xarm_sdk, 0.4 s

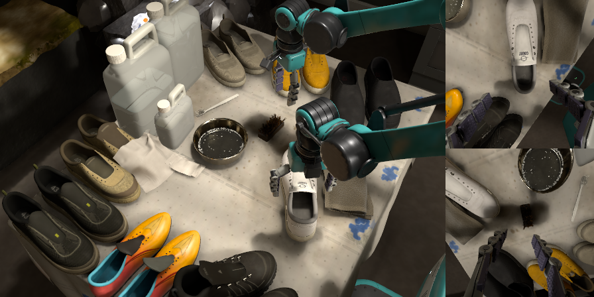R 634 -287 177, -1 0 -100, 86 -51 -1, 56. L 446 -23 162, 1 0 -100, -77 -63 -1, 116. Camera 260 542 1033, 37 -51 -78, -83 -55 -4
right.set_servo_cartesian([633.6, -286.7, 177.3, -179.6, 0.3, 59.5])
right.set_gripper_position(413)
left.set_servo_cartesian([446.0, -23.2, 161.8, -179.3, -0.3, -50.8])
left.set_gripper_position(850)

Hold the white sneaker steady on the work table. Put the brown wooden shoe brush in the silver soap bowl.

right.set_servo_cartesian([662.6, -277.0, 104.7, -180.1, 0.0, 82.4])
left.set_servo_cartesian([431.7, -28.5, 125.0, -179.8, 0.1, -59.5])
